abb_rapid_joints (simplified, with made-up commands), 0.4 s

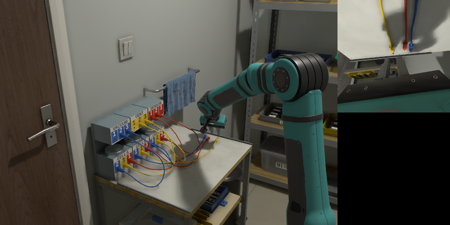R joints 15 10 112 -36 39 68, 742 -275 59, 28 -46 -84, 86 51 0, 20. Base. Camera -283 763 769, 74 -55 -39, -61 -79 -2
MoveAbsJ [15.5,10.0,111.5,-36.1,39.1,68.2], v10, fine, tool0;
g_MoveTo 20.5;
Set_base [0.0,0.0,0.0];

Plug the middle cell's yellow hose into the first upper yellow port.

MoveAbsJ [15.7,11.6,112.2,-38.5,38.3,72.2], v80, fine, tool0;
Set_base [0.1,0.2,0.0];
